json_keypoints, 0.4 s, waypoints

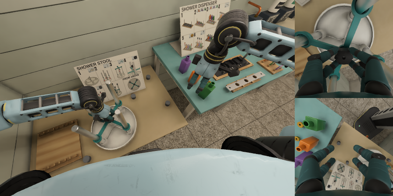R 369 -259 377, 0 0 -100, -74 67 0, 44, tips 18 -30 131, 19 30 131, -19 30 131, -19 -30 131. L 360 177 169, 0 0 -100, -21 -98 0, 22, tips 19 19 130, 19 -19 131, -19 -18 130, -19 18 131. Base. Camera 119 -11 750, 49 -8 -87, -15 -99 0
{"right": {"points": [368.8, -259.3, 497.1, 392.6, -280.8, 377.1, 344.7, -237.8, 377.2], "thumb": [18.4, -30.1, 131.1], "index": [18.6, 30.4, 130.9], "middle": [-18.6, 30.1, 130.9], "ring": [-18.6, -30.5, 130.9]}, "left": {"points": [359.9, 177.0, 289.3, 355.0, 156.9, 169.3, 364.0, 197.6, 169.3], "thumb": [18.7, 18.6, 130.1], "index": [18.6, -19.3, 130.8], "middle": [-18.6, -18.1, 130.4], "ring": [-18.6, 18.3, 130.7]}, "base": [0.0, 0.0, 0.000]}

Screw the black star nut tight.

{"right": {"points": [369.0, -259.1, 497.1, 392.6, -280.5, 377.0, 345.1, -237.9, 377.1], "thumb": [18.1, -30.9, 131.3], "index": [18.6, 29.9, 130.7], "middle": [-18.6, 30.7, 131.1], "ring": [-18.6, -30.1, 130.9]}, "left": {"points": [361.1, 177.9, 289.7, 347.8, 173.0, 169.8, 373.3, 181.9, 169.7], "thumb": [18.5, 5.7, 125.7], "index": [18.6, 2.7, 121.4], "middle": [-18.6, 2.9, 121.2], "ring": [-18.6, -4.4, 120.4]}, "base": [0.1, 0.0, 0.000]}
